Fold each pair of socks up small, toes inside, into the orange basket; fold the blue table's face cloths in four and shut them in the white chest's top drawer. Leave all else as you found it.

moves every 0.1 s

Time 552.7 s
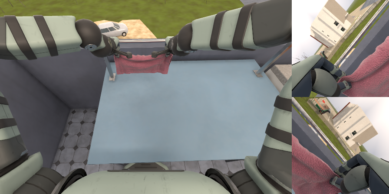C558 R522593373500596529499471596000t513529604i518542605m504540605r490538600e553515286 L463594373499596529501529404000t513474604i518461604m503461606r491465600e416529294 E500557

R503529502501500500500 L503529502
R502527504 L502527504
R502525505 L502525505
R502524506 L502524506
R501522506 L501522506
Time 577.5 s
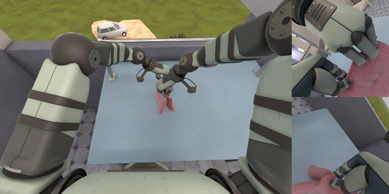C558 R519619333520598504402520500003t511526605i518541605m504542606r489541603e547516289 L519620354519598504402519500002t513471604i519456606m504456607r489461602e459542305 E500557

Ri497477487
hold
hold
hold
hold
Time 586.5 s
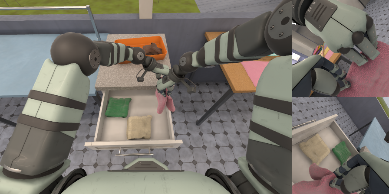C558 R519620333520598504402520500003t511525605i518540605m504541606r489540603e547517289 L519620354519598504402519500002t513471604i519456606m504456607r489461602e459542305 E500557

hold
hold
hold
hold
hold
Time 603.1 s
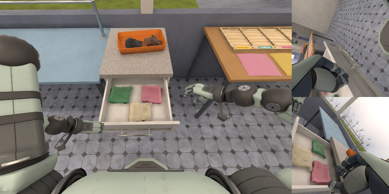C557 R546617326477595519425470559022t513523604i517557605m503557605r490557602e621564252 L438649299500597525400500499000t512462603i518455606m503459605r490458602e424543306 E500557

hold
hold
hold
L500504498
L500508498
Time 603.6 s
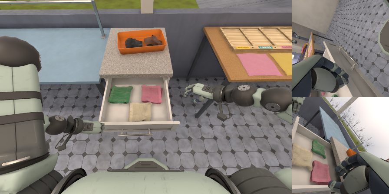C558 R546617326477596518425470559022t513523604i517557605m503557605r490557602e621564252 L438650299500597525400500499000t512462603i518455606m503459605r490458602e424544305 E500557

L501511499
L501512499
L501513499
L501514500500501500500
L501514500
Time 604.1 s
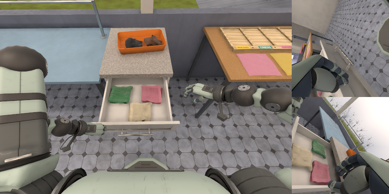C558 R546617326477596518425470559022t513523604i517557605m503557605r490557602e621564252 L439657299500597525400500500000t512462603i518455606m503459605r490458602e422551307 E500557

L501514500
L500516500
L500516500
L500518501
L501519502
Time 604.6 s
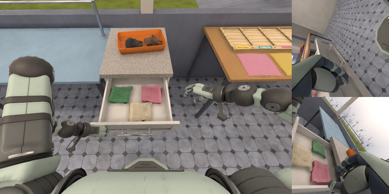C558 R546617326477596518425470559022t513523604i517557605m503557605r490557602e621564252 L439666300500597525400500500000t512462603i518455606m503459605r490458602e421559309 E500557

L502519503
L502516504501500500500
L501512508503500500500
L500508512504499500500t500500499
L500505516505499499500
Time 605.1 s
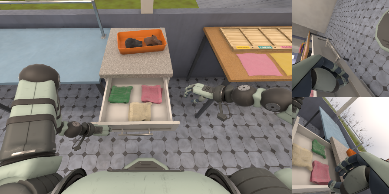C558 R546617326477595518425470559022t513523604i517557605m503557605r490557602e621564252 L440673304500596528400500500000t512463603i518455606m503459605r490459601e420566310 E500557

L499504522506498499500
L499504524506498499500
L499502523507498499500
L499501522508497499500
L499501521508497499500
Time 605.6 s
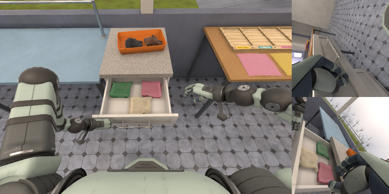C558 R546617326477596518425470559022t513523604i517557605m503557605r490557602e621563252 L440675316501592540400503496000t512463602i518455606m503459605r490459601e418569309 E500557

L499501522508497499500
L499500522508498499500
L499500523508498499500
L500500522509497498500
L500500522509497498500t500499500
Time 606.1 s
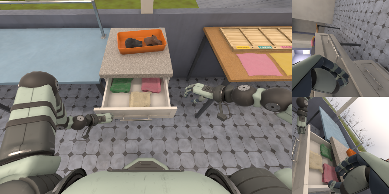C558 R546617326477596518425470559022t513523604i517557605m503557605r490557602e621563252 L440675327501585553401506492000t512463602i518455606m503459605r490459602e416572308 E500557

L499499522508498498500
L500499522508498498500
L500500522508498498500
L500500521508498499500
L499499521508498499500
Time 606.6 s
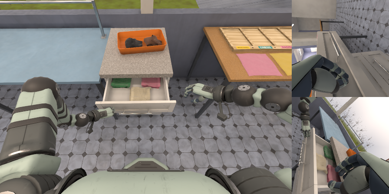C558 R546617326477596518425470559022t513523604i517557605m503557605r490557602e621564252 L440676338501577564401510489000t512463603i518455606m503459605r490460601e414577307 E500557

L500499521508497498500
L500500521508497498500
L500500520508498498500
L499500520508499498500
L499500519507499498500
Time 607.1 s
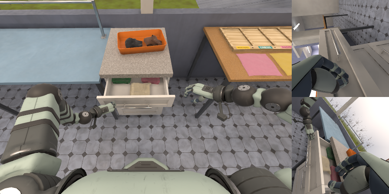C558 R546617326477596518425470559022t513523604i517557605m503557605r490557602e621564252 L440676349501568574402515487000t512463603i518455606m503459605r490460601e413583306 E500557

L499499519507499498500
L500499518506499499500
L500499517506498499500
L500500517506498498500
L500500516506499498500
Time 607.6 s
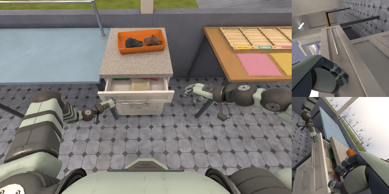C558 R546617326477596518425470559022t513523604i517557605m503557605r490557602e621564252 L440676358500559581403519487000t512463603i518455606m503459605r490460601e413590304 E500557

L499500516505499499500
L500500515505499499500
L500500514505499499500
L500500513505500499500
L499499512504500498500
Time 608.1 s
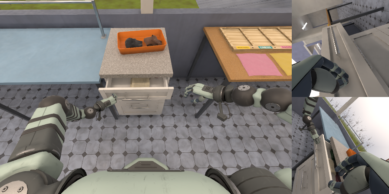C558 R546617326477596518425470559022t513523604i517557605m503557605r490557602e621564252 L440677366501552585403522487000t512463603i518455606m503459605r490460601e414596303 E500557

L499499510503499499500t500499500
L499499506502499499500
L500499502
L500499500
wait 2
B501500500
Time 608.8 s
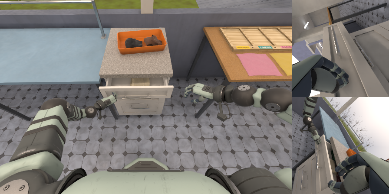C558 R546617326477596518425470559022t513523604i517557605m503557605r490557602e621564252 L440677368501550587404524487000t512463603i518455606m503459605r490460601e414599301 E500557

B502500500
B504500500
B506500500
B507500500
B508500500
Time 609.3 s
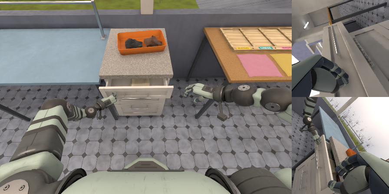C558 R546617326477596518425470559022t513523604i517557605m503557605r490557602e621563252 L440677368501550587404524487000t512463603i518455606m503459605r490461601e414599302 E500557

B509500500
B510500500
B510500500
B510500500
B510500500
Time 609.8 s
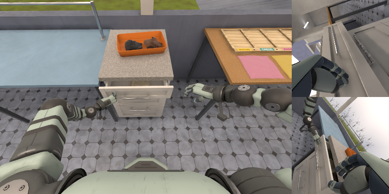C558 R546617326477596518425470559022t513523604i517557605m503557605r490557602e621564252 L440677368501550587404524487000t512463603i518455606m503459605r490461600e414599302 E500557

B510500500
B510500500
B508500500
B507500500
B506500500
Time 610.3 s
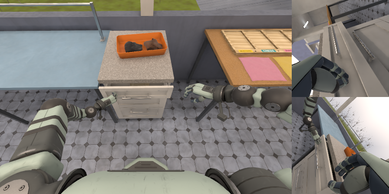C558 R546617326477596518425470559022t513523604i517557605m503557605r490557602e621564252 L440677368501550587404524487000t512463603i518455606m503459605r490461600e414599301 E500557

B504500500
B502500500
hold
B502500500
B505500501
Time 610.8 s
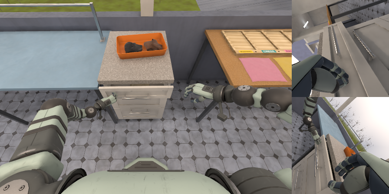C558 R546617326477595518425470559022t513523604i517557605m503557605r490557602e621564252 L440677368501550587404524487000t512463603i518455606m503459605r490461600e414599302 E500557

B507500501
B508500500
B509500500
B508500500
B506500500
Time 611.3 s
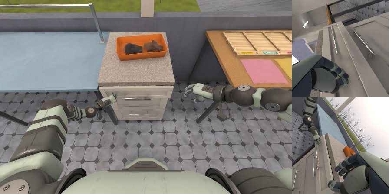C558 R546617326477596518425470559022t513523604i517557605m503557605r490557602e621563252 L440677368501550587404524487000t512463603i518455606m503459605r490461600e414599301 E500557

hold
hold
hold
hold
L500499502
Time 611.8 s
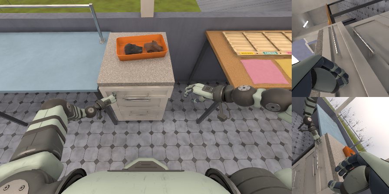C558 R546617326477595518425470559022t513523604i517557605m503557605r490557602e621564252 L440676368501550587404524487000t512463603i518455606m503459605r490460601e414599302 E500557

L500499504
L500499505
L500499506
L499499506
L499499506
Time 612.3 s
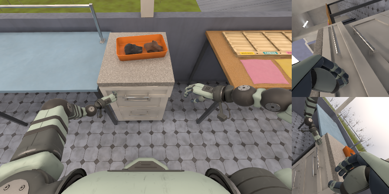C558 R546617326477596518425470559022t513523604i517557605m503557605r490557602e621564252 L440676370501550587404523487000t512463603i518455606m503459605r490460601e415600301 E500557

L500499506
L500499505
L500499505
L500499505
L500499505
